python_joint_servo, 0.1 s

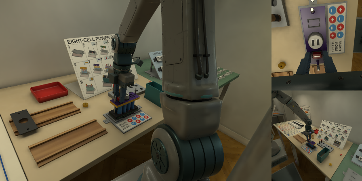R joints 15 18 3 123 -1 40 -109, 453 -89 902, -1 1 -100, -99 -13 1, 28. Torso joints 471. Camera -66 250 1282, 68 -56 -48, -58 -81 12
arm.servo_j([0.270, 0.313, 0.053, 2.140, -0.020, 0.698, -1.906])
arm.gripper.move(0.028)
torso.move(0.471)

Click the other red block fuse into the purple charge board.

arm.servo_j([0.272, 0.288, 0.055, 2.132, -0.018, 0.730, -1.907])
